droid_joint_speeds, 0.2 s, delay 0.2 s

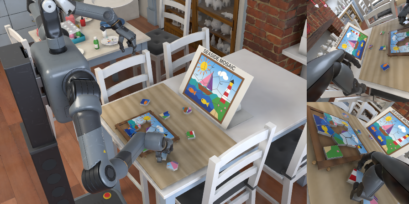R joints -20 58 -32 127 28 -36 6, 364 -208 755, 1 2 -100, 77 64 2, 20, tips 17 20 108, 26 70 109, 6 44 72, -13 40 64. L joints 80 114 -91 125 119 -39 -30, 475 352 1018, -1 0 -100, -71 70 0, 30, tips 16 -15 124, 26 -78 125, 6 -44 75, -13 -40 66. Torso joints 680. Base. Camera -150 -1223 1903, 35 73 -59, 88 -47 -6

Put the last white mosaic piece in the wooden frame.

[-0.10, -1.02, -0.05, 0.06, -1.23, -0.78, 0.83, 0.95, 0.000, 0.000, 0.000, -0.005, -0.005, -0.004, 0.000, 0.000, -0.008, 0.000, 0.000, -0.007, 0.00, 0.00, 0.00, -0.01, 0.01, 0.00, -0.01, 0.69, 0.000, 0.000, 0.000, 0.000, 0.000, 0.000, 0.000, 0.000, 0.000, 0.000, 0.000, 0.000, 0.000, 0.000, 0.000, 0.00]
